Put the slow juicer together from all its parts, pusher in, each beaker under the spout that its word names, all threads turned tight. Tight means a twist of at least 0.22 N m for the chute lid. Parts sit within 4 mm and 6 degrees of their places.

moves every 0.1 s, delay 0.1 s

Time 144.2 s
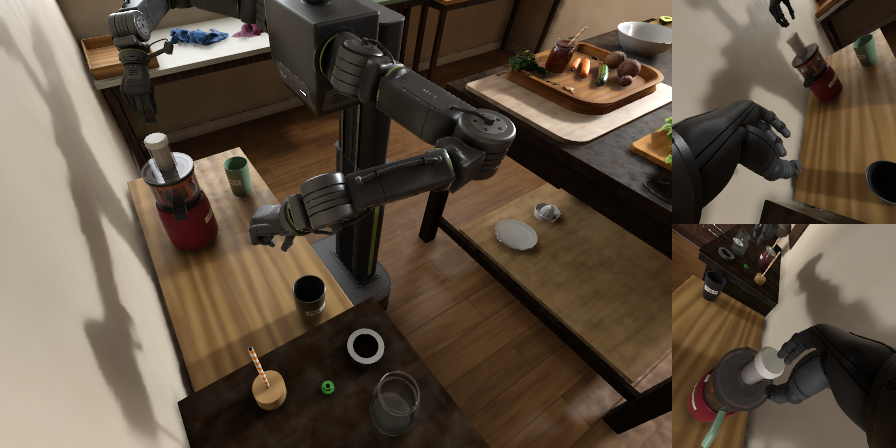C547 R381619463501600490523491403031t513518605i520562606m505562605r491534555l482532550e386576564 L468628362487599506590514459020t512484604i517439605m504462598r492466555l482467550e558588382

R512529550494482497500t500502500i500495500m500496500r500499500l501500500
R519543546495485497500t500508498i500494499m500495499l501500499
R523551543497488497500t501516495i499490497m499490497r500500498l500500498
R525554541497489497500t500501500i500498500m500499500r501500500l500501500
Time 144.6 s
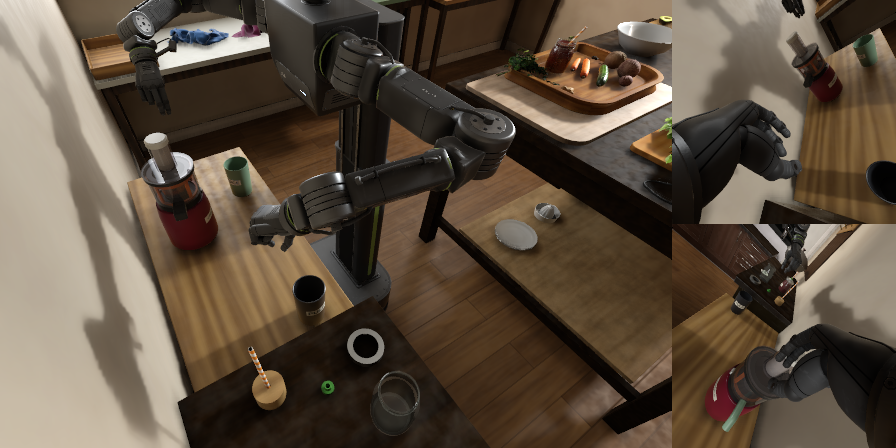C547 R385628477506598484541483411021t513524603i520557605m505557605r491533555l482532550e393583576 L468628362487599506590514459020t512484604i517439605m504462598r492466555l482467550e558588382

R525555540497490497500t500507498i500495499m500496499r500501499l500501499
R526555539497490498500t499489503i501505502m500505502r500500502l500500502
R526554539497490498500t499492502
R526554539498490498500i500504501l500500501
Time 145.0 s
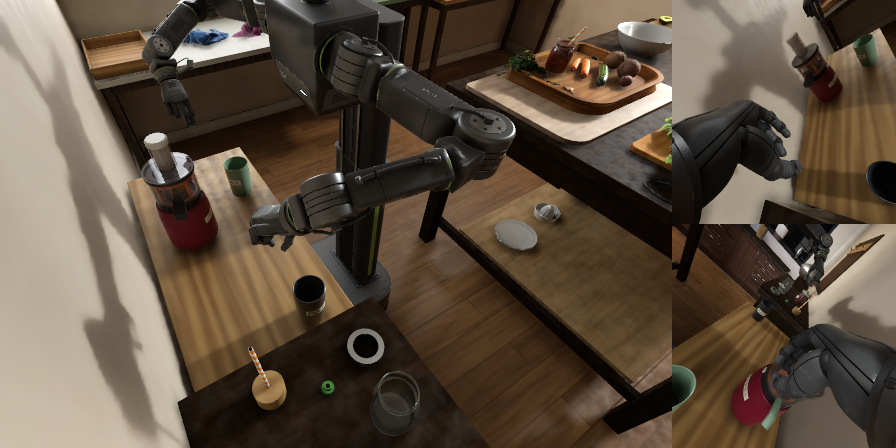C547 R393645490510598481550478416015t513527603i520555605m505555604r492534555l482533549e400588584 L468628362487599506590514459020t512484604i517439605m504462598r492466555l482467550e558588382

R526554539498490497500
R525554538498490497500
R523552537498491498500e505507504
R520547531498492498500
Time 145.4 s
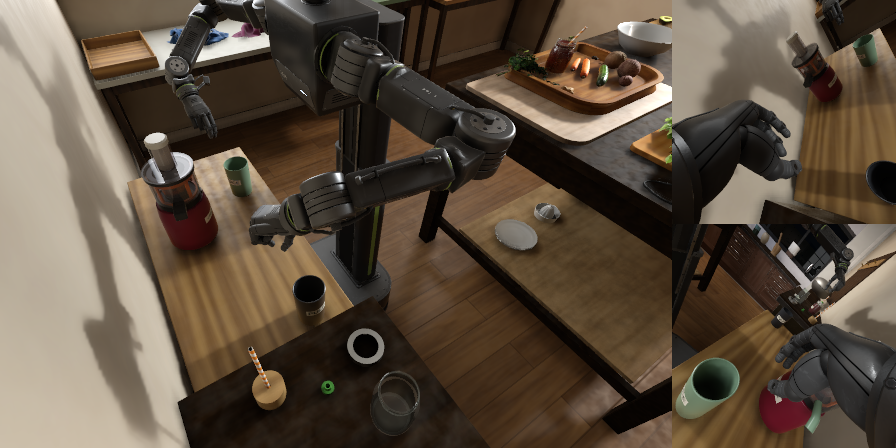C547 R402662501516597480558474423023t512521604i520557605m505558605r492534556l482533550e403591587 L468628362487599506590514459020t512484604i517439605m504462598r492466555l482467550e558588382

R514540522
R509530513
R504518506
R502508503500499500500
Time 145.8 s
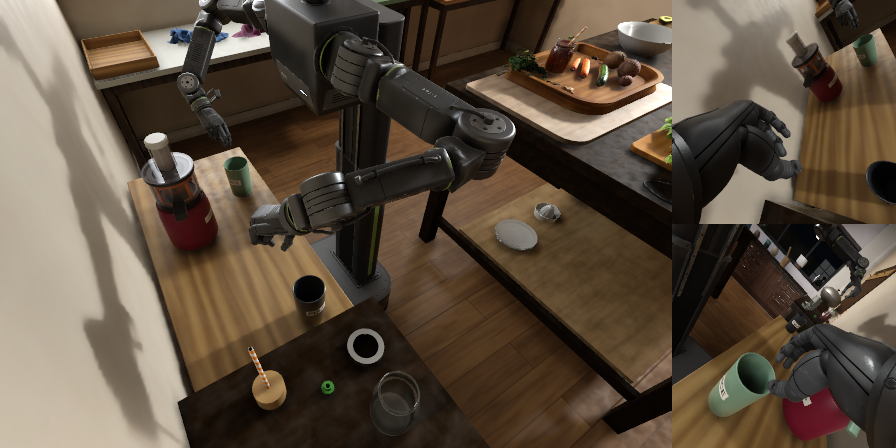C547 R406675508518596479562472427023t512521604i520557605m505558605r492534556l482533550e402594586 L468628362487599506590514459020t512484604i517439605m504462598r492466555l482467550e558588382

hold
hold
hold
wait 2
R500500500
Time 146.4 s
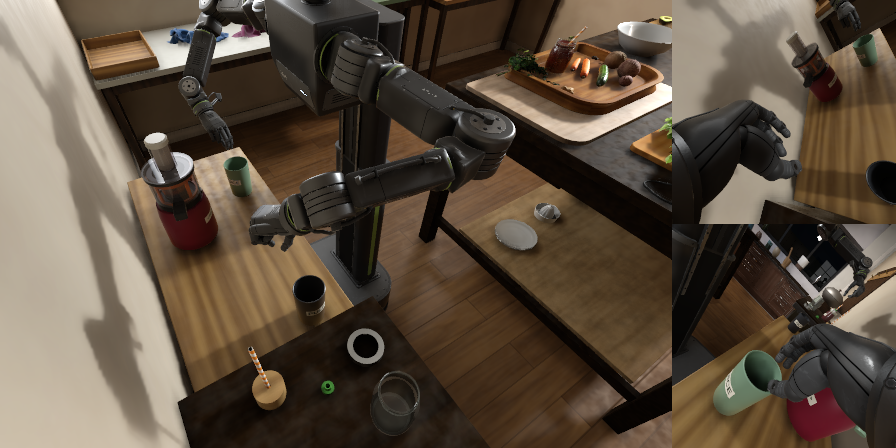C547 R406676508518596479563472427023t512521604i520557605m505558605r492534556l482533550e402594586 L468628362487599506590514459020t512484604i517439605m504462598r492466555l482467550e558588382

hold
hold
R501499500
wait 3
R500512501
R500524501500500501500
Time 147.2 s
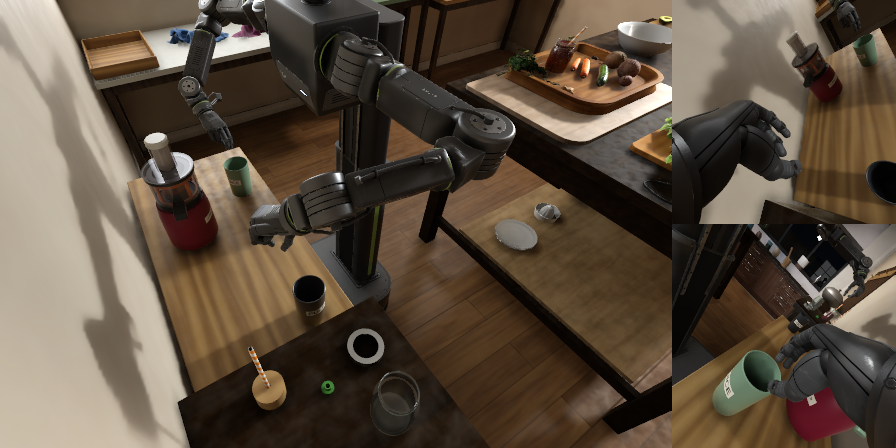C547 R406676508518596479563472427023t512521604i520557605m505558605r492534556l482533550e402594585 L468628362487599506590514459020t512484604i517439605m504462598r492466555l482467550e558588382

R500535501
R501537500
R501535501
R501530501
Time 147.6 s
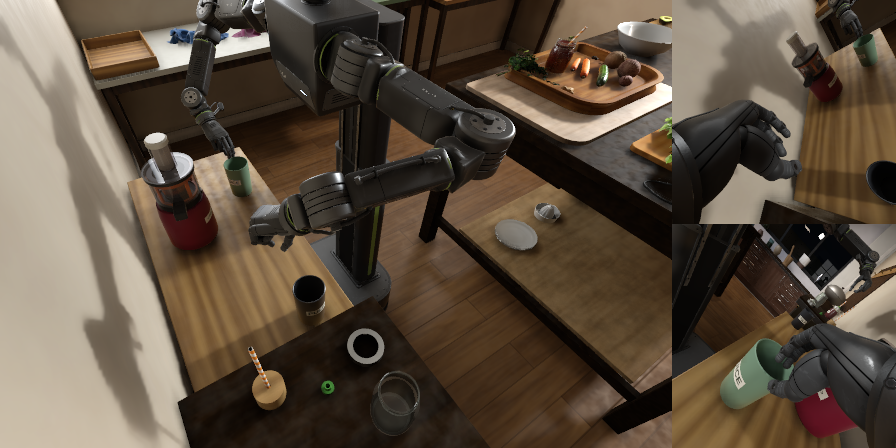C547 R406688508518596479563472427023t512521604i520557605m505558605r492534556l482533550e400600581 L468628362487599506590514459020t512484604i517439605m504462598r492466555l482467550e558588382

R501520501
R501511501
hold
hold
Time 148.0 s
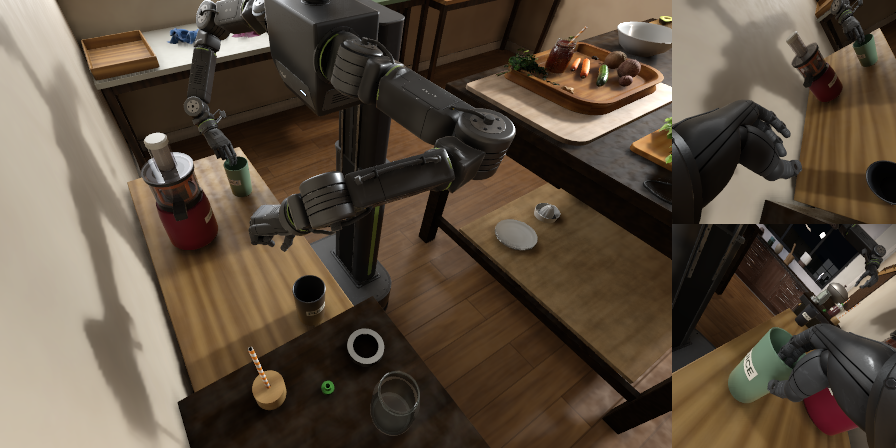C547 R406693508518596479563473427023t512521604i520557605m505558605r492534556l482533550e399603579 L468628362487599506590514459020t512484604i517439605m504462598r492466555l482467550e558588382

hold
Rt500503500i500497500m500498500
Rt500505500i500495500m500496500
Rt500505500m500496500
Rt500504500i500495500m500496500
Rt500504500i500495500m500496500
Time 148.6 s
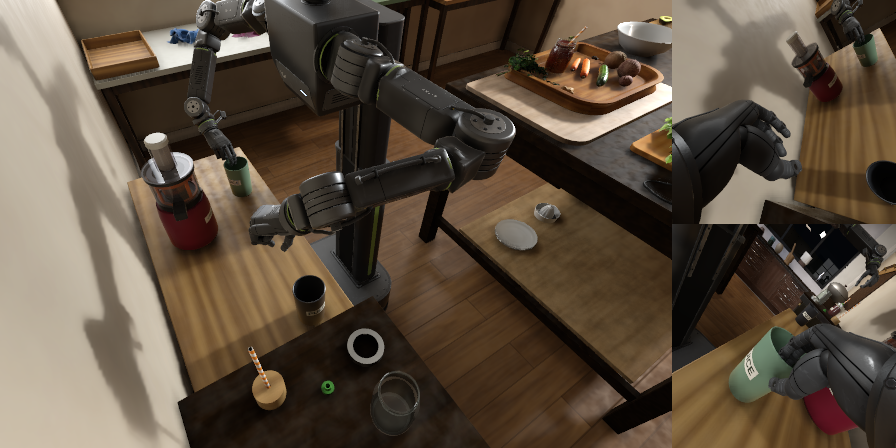C547 R406693508518596479563473427015t512526604i520553605m505554605r492534556l482533550e399603579 L468628362487599506590514459020t512484604i517439605m504462598r492466555l482467550e558588382

Rt500504500i500495500m500496500
Rt500504500i500495500m500496500
Rt500504500i500495500m500496500
Rt500504500i500494500m500496500
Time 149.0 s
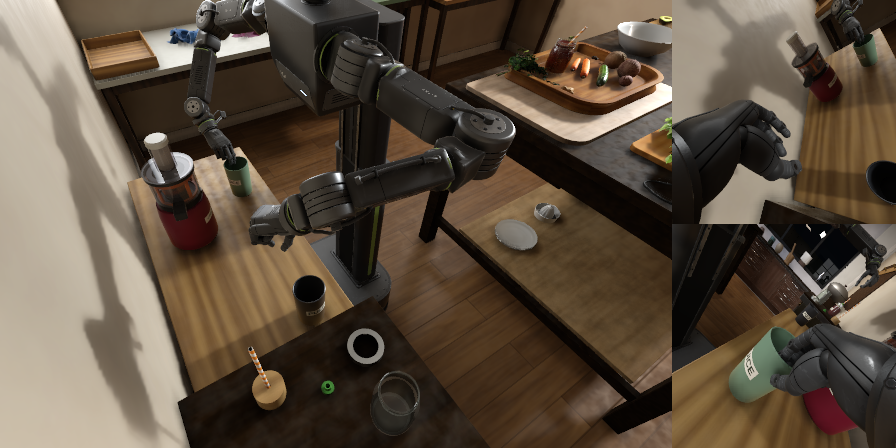C547 R406693508518596479563473427006t513530604i520547606m505549605r492534556l482533550e399603579 L468628362487599506590514459020t512484604i517439605m504462598r492466555l482467550e558588382

Rt500504500m500495500
Rt500499500i500499499m500495500
Rt500502499i499497499m501500500
Rt501510497i499494498m500498498r500500499
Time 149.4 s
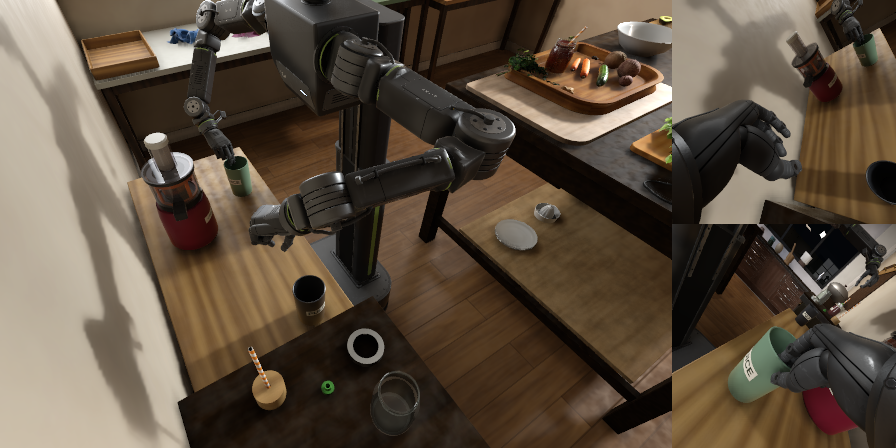C547 R406693508518596479563473427002t512530605i520545606m505545606r492534556l482533550e399603579 L468628362487599506590514459020t512484604i517439605m504462598r492466555l482467550e558588382

Rt502517494i498491497m500496497r500500497l500500498
Rt502520492i497489496m499492496l501500498
Rm499492496
R501498501r500500498l501501498
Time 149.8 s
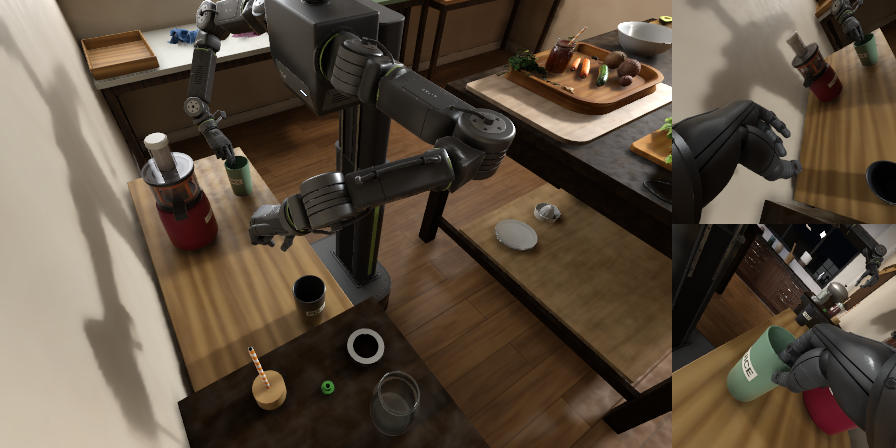C547 R406693508517596479563473427000t512533604i520544606m505546605r492534553l482533548e399603579 L468628362487599506590514459020t512484604i517439605m504462598r492466555l482467550e558588382

R500490500r500500498
R500480500r500500498l500500498e501486507
R500467501
R501459501t504518493r500500498l500500498
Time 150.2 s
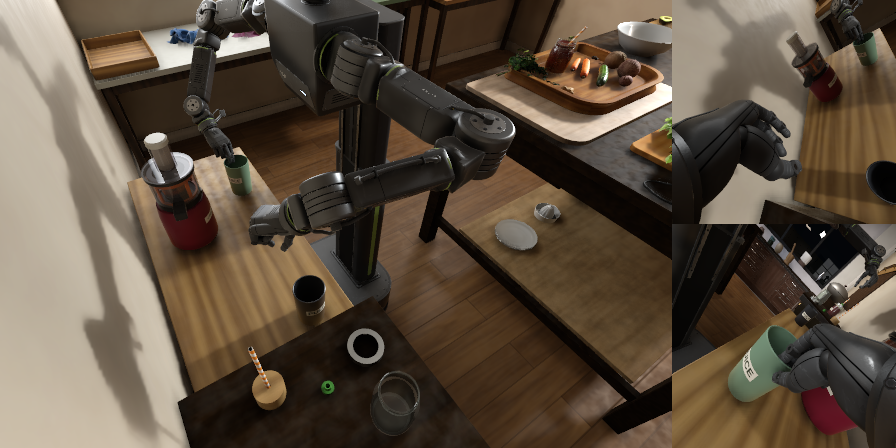C547 R406690508517596479563473427000t512533604i520544606m505546605r492534551l482534546e399600581 L468628362487599506590514459020t512484604i517439605m504462598r492466555l482467550e558588382

R501458501
R501464501
R501476501r500501498l500501498
R501487500
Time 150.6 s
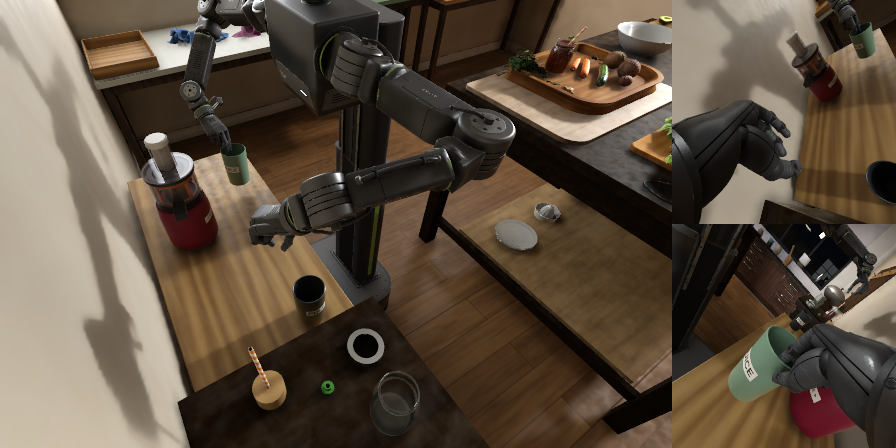C547 R406677508517596479563473427000t512533604i520544606m505546605r492534549l482534545e402594585 L468628362487599506590514459020t512484604i517439605m504462598r492466555l482467550e558588382

hold
hold
Rr500501499
hold
